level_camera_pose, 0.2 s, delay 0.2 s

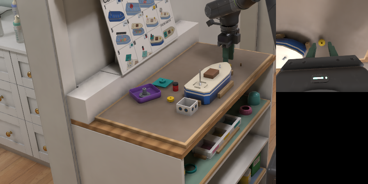R 311 800 1745, 0 100 0, 57 0 82, 39. Base. Camera 857, -4 47 88, 100 8 0
R578700686500600500557500582039 B500500500

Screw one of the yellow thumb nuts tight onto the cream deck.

R578702686500600500557500582039
